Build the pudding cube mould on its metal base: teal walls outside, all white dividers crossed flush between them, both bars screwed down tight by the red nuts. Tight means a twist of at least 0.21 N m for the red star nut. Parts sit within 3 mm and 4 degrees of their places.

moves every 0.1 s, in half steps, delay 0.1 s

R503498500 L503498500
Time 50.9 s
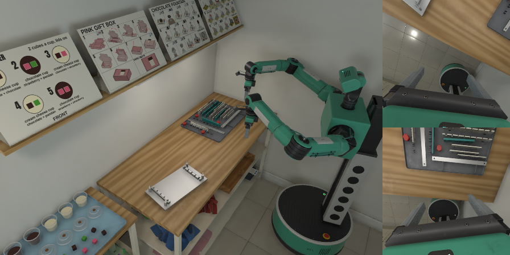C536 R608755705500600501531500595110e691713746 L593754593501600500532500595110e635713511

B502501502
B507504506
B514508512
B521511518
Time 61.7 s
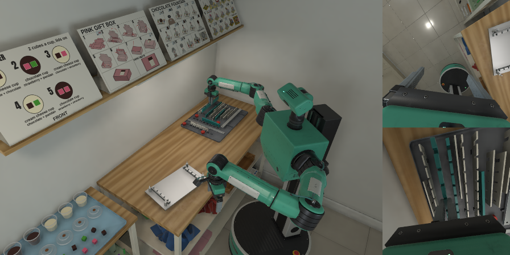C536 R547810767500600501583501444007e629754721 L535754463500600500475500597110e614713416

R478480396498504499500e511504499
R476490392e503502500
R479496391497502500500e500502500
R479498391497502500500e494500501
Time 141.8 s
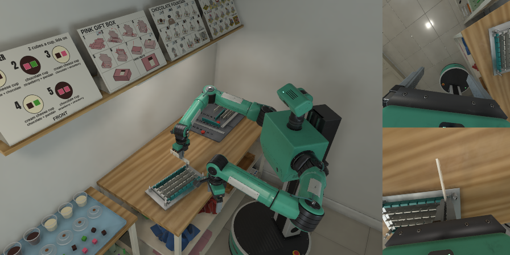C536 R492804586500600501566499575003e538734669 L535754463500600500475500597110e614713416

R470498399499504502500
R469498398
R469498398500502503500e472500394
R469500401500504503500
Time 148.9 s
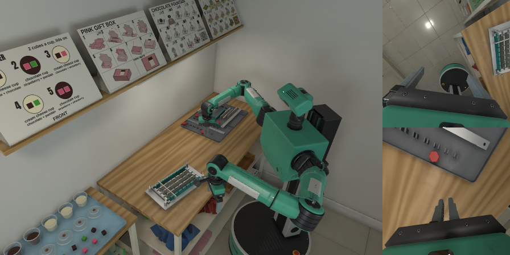C536 R535806660500600500600500499012e607748720 L535754463500600501475500597110e614713416

R548498597502518501500
R548498597500518500500
R548500597501518498500e585522493
R546500596503518500500e580524490
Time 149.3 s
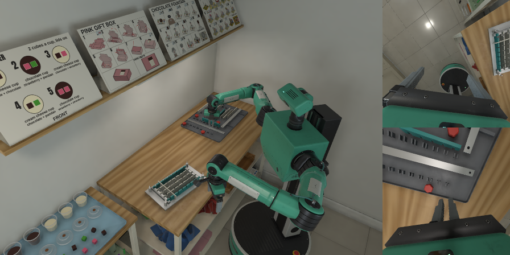C536 R545806682500600500599500485012e630755721 L535754463500600500475500597110e614713416

R546498596502518501500e572520486
R545498597500518500500e565514485
R546498596500518500500e555510485
R546498596503518500500e550506486
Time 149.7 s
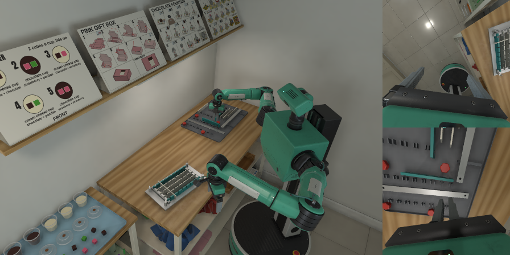C536 R555807704500600500596500472012e647759718 L535754463500600500475500597110e614713416

R548498597503518500500e541504487
R546498596500516500500e536506487
R546504596500516500500e529504490
R546508593503518500500e522500492
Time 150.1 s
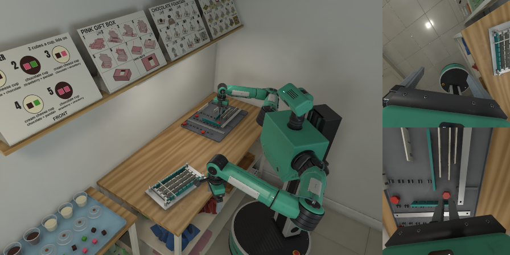C536 R565806726500600500591500459012e657761715 L535754463500600500475500597110e614713416

R544516586503516500500e515500494
R535522574503514500500e508502496
R528526555503512500500e505506497
R520526536502508501500
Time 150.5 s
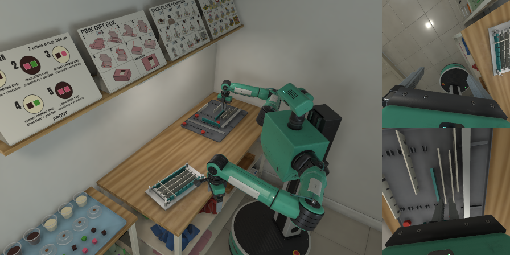C536 R574810745501600501586500448012e661761713 L535754463500600500475500597110e614713416

R512520520
R507512508
R503504502
hold
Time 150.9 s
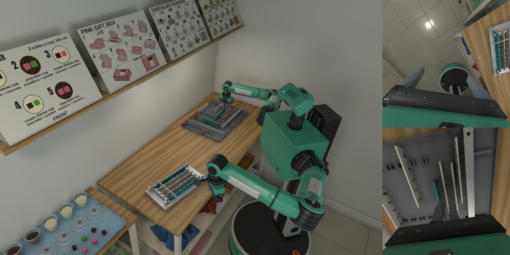C536 R577815751500600501584500445012e662762713 L535754463500600500475500597110e614713416

hold
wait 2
R501498496
R502498494500502500500
hold
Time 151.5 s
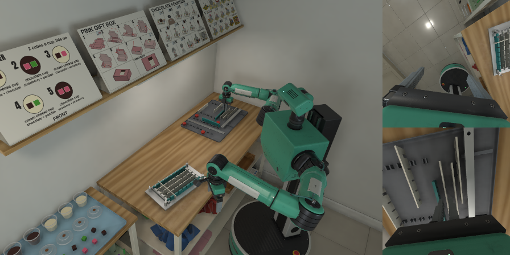C536 R576815750500600501584500445012e662762713 L535754463500600500475500597110e614713416

R501496498500500500500
hold
hold
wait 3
R503512500
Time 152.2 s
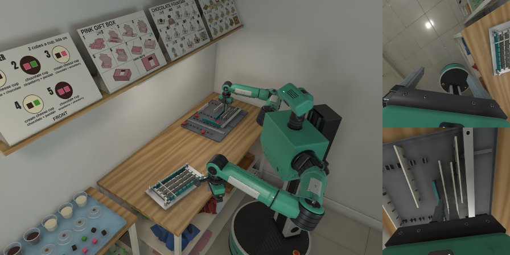C536 R576815750500600501583500445012e662762713 L535754463500600500475500597110e614713416

R503526500
R503532500e498510499
R504530498e500514497
R502524497
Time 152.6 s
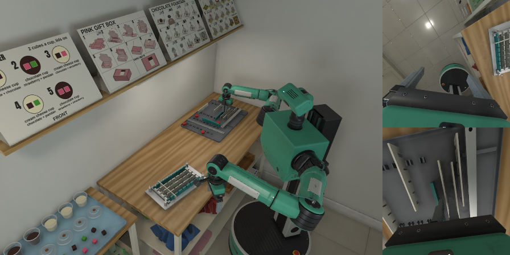C536 R577820750501600501583500445012e662763713 L535754463500600500475500597110e614713416

R501516498502500501500
hold
R501500498
R501498498500500500488
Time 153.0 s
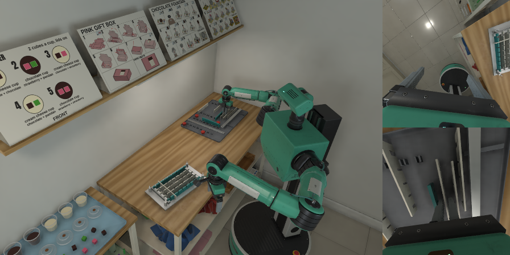C536 R577825750500600501583501445012e662765712 L535754463500600500475500597110e614713416

hold
hold
hold
R503492500
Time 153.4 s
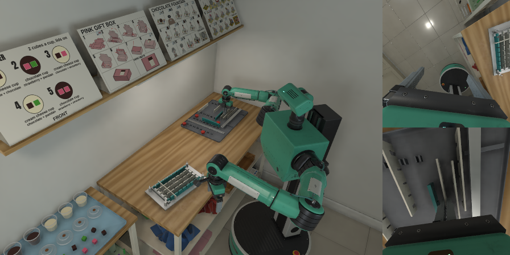C536 R577825750500600501583500445003e662765713 L535754463500600500475500597110e614713416

R503470500
R501444496e502490501
R492426478500496500500e498490503
R482420458500492500500e496486505
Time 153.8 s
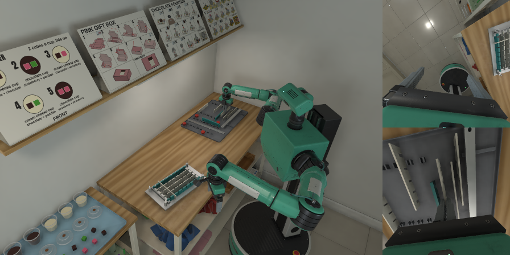C536 R576816750500600501584501445003e662763713 L535754463500600500475500597110e614713416

R471438434500486500500e489486507
R463460414498484499500e483490509
R460480406498484499500e477496510
R456490401497482500500e471502510
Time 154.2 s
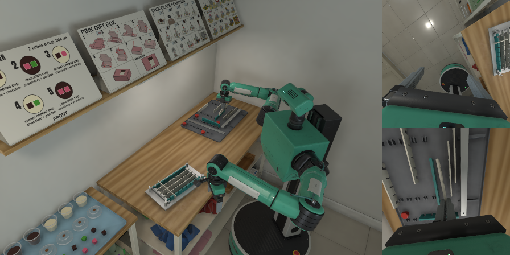C536 R569805734500600502589501454003e661760714 L535754463501600500475500597110e614713416

R458494402499482502500e467496512
R458496402499482502500e460492514
R459498401498482499500e449494516
R459498401498482499500e444492516
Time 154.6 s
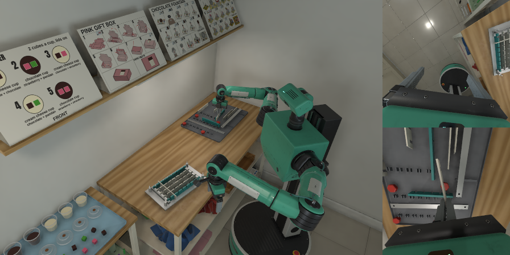C536 R560804712500600502594501467003e654760716 L535754463500600500475500597110e614713416

R458498402499482502500e439490515
R458498402499482502500e432488515
R458496402500482500500e422484515
R459498404498482499500e416478512
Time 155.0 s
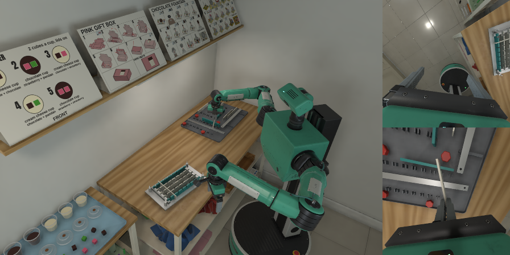C536 R550804691500600502598501480003e640757720 L535754463500600500475500597110e614713416

R458498402497480500500e411478509
R459496404499482502500
R459496404500482500500
R458498402500482500500
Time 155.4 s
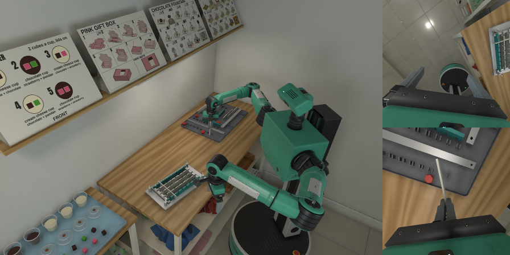C536 R540804669500600501600500494003e620752721 L535754463500600500475500597110e614713416

R458498405499482502500
R458498405499482502500
R458498402500482500500
R458498405500482500500
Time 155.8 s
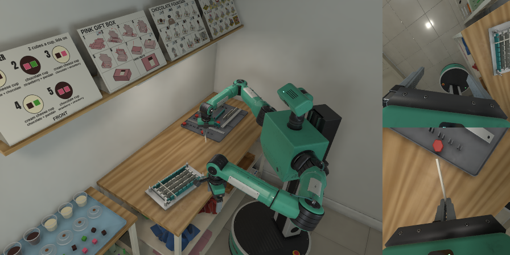C536 R530804648500600501600500509003e596745717 L535754463500600500475500597110e614713416

R458496405499482502500e393468448
R459496404499482502500
R456496404499482502500
R458498405498482499500
